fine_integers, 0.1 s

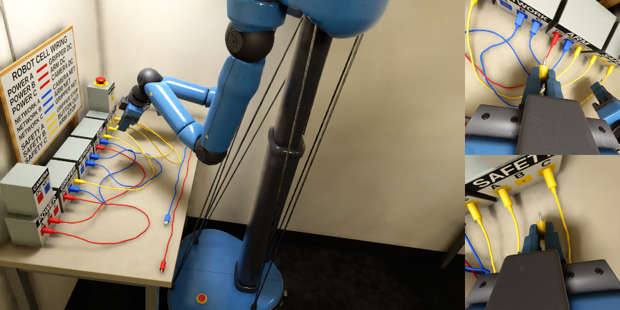R 486 -247 900, 40 -8 -91, -20 -98 0, 12. L 463 -34 1007, 43 -6 -90, 24 -96 17, 12. Base. Camera 121 1029 1711, -5 -81 -58, -99 -4 15
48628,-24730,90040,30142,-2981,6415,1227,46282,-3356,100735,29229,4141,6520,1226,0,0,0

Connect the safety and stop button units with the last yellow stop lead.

50634,-24695,89409,30533,-1012,6500,22,46612,-8166,101399,28912,2261,6356,26,-1,0,-3
